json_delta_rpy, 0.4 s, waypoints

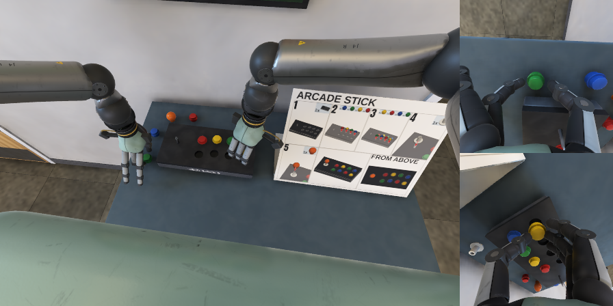R 469 13 890, -6 9 -99, -90 43 9, 19, tips 0 -16 144, 23 25 147, 0 21 149, -23 25 147. L 440 343 829, 0 0 -100, 100 -1 0, 37, tips 0 28 145, 23 -102 129, 0 -26 147, -23 -103 129. Base. Head 8 60. Camera 122 12 1474, 49 7 -87, 14 -99 0

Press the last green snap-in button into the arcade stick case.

{"right": {"position": {"x": -0.2, "y": 1.1, "z": -5.3}, "rotation": {"roll": 0.0, "pitch": -0.3, "yaw": 0.0}, "grip": 0.04, "thumb": {"thumb_x": 0.0, "thumb_y": 5.2, "thumb_z": -1.8}, "index": {"index_x": 0.0, "index_y": 0.1, "index_z": 0.5}, "middle": {"middle_x": 0.0, "middle_y": -7.5, "middle_z": -2.0}, "ring": {"ring_x": 0.0, "ring_y": 0.1, "ring_z": 0.5}}, "left": {"position": {"x": 0.1, "y": -0.1, "z": 0.5}, "rotation": {"roll": 0.4, "pitch": 0.0, "yaw": 0.0}, "grip": 0.24, "thumb": {"thumb_x": 0.0, "thumb_y": -4.5, "thumb_z": 0.0}, "index": {"index_x": 0.0, "index_y": 0.0, "index_z": -0.1}, "middle": {"middle_x": 0.0, "middle_y": 4.0, "middle_z": 0.0}, "ring": {"ring_x": 0.0, "ring_y": -0.1, "ring_z": -0.2}}, "base": {"forward": -0.1, "left": -0.1, "turn_left": 0.0}, "head": {"pan": -0.1, "tilt": -0.1}}
